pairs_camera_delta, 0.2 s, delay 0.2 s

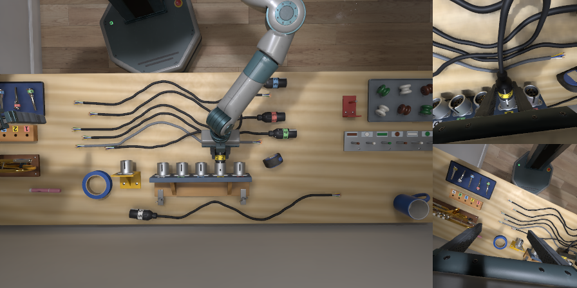R -543 -48 766, 0 -5 100, 96 -27 -2, 128. L 15 43 1089, 1 44 90, 100 -1 0, 40. Base. Camera 1132, 0 5 -100

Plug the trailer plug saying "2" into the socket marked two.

R: position x=+1 y=+1 z=+1 rotation rx=+0.1 ry=+0.0 rz=+0.0 | L: position x=+0 y=+25 z=-1 rotation rx=-3.1 ry=-0.5 rz=+0.0 grip=-40 | base forward=+0 left=+0 turn_left=+0.0
